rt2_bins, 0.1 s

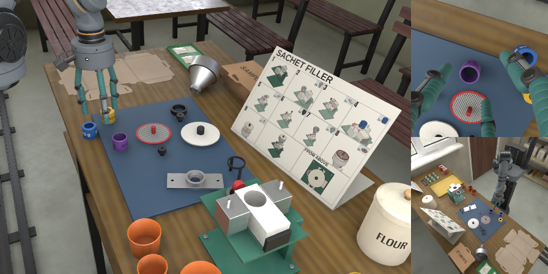R 444 175 133, 0 -8 -100, -81 58 -4, 76. Base. Camera 206 -679 710, 45 66 -60, 85 -52 7

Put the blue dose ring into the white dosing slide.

0 124 143 121 131 127 128 103 128 128 128
